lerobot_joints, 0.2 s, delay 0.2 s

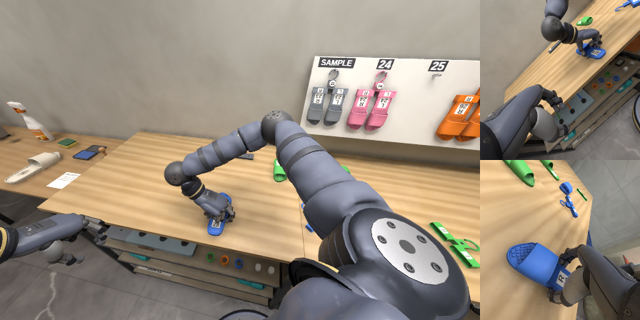R joints 93 30 -113 99 109 -101 -159, 410 -181 17, -7 8 -99, -72 -69 0, 56, tips 15 12 124, 23 83 125, 6 82 125, -10 40 63, -21 39 57. L joints 81 58 -78 120 87 -59 2, 465 137 131, -1 0 -100, -51 86 0, 30, tips 15 -24 124, 24 -69 125, 7 -70 126, -10 -40 66, -21 -39 60. Torso joints 669. Base. Head -38 40. Camera 117 -52 541, 61 -47 -64, -61 -79 0
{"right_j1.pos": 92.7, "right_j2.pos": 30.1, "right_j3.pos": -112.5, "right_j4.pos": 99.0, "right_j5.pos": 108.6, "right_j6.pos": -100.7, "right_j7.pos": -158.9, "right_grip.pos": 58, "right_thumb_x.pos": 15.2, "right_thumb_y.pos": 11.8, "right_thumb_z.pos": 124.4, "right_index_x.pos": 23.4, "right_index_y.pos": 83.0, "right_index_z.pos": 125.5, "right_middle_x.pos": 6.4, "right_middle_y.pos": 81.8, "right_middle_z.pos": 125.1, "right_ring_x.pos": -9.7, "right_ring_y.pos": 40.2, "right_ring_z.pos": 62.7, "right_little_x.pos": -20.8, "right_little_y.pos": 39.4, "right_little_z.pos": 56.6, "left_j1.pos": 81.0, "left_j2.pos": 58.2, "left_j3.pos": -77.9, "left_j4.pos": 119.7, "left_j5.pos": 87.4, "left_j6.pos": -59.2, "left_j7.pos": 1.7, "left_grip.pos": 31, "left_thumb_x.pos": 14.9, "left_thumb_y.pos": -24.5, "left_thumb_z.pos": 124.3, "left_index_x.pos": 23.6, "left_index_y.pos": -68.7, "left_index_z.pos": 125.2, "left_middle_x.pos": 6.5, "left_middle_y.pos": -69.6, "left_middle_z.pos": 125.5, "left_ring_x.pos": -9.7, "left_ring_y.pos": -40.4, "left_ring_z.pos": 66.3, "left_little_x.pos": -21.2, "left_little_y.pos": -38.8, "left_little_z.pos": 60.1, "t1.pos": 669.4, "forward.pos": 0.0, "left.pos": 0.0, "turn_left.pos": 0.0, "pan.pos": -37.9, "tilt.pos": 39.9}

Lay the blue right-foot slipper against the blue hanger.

{"right_j1.pos": 96.6, "right_j2.pos": 30.7, "right_j3.pos": -108.6, "right_j4.pos": 98.6, "right_j5.pos": 115.4, "right_j6.pos": -104.6, "right_j7.pos": -153.4, "right_grip.pos": 39, "right_thumb_x.pos": 16.0, "right_thumb_y.pos": 23.9, "right_thumb_z.pos": 123.5, "right_index_x.pos": 22.7, "right_index_y.pos": 74.8, "right_index_z.pos": 125.4, "right_middle_x.pos": 6.5, "right_middle_y.pos": 74.8, "right_middle_z.pos": 124.0, "right_ring_x.pos": -9.7, "right_ring_y.pos": 40.3, "right_ring_z.pos": 58.8, "right_little_x.pos": -20.9, "right_little_y.pos": 40.4, "right_little_z.pos": 53.7, "left_j1.pos": 76.4, "left_j2.pos": 58.7, "left_j3.pos": -79.1, "left_j4.pos": 122.2, "left_j5.pos": 76.5, "left_j6.pos": -54.0, "left_j7.pos": 21.9, "left_grip.pos": 31, "left_thumb_x.pos": 15.0, "left_thumb_y.pos": -24.7, "left_thumb_z.pos": 124.3, "left_index_x.pos": 23.6, "left_index_y.pos": -69.0, "left_index_z.pos": 125.3, "left_middle_x.pos": 7.0, "left_middle_y.pos": -69.7, "left_middle_z.pos": 125.2, "left_ring_x.pos": -9.8, "left_ring_y.pos": -40.5, "left_ring_z.pos": 66.4, "left_little_x.pos": -21.2, "left_little_y.pos": -38.9, "left_little_z.pos": 59.2, "t1.pos": 669.9, "forward.pos": 0.0, "left.pos": 0.0, "turn_left.pos": 0.0, "pan.pos": -37.8, "tilt.pos": 39.9}
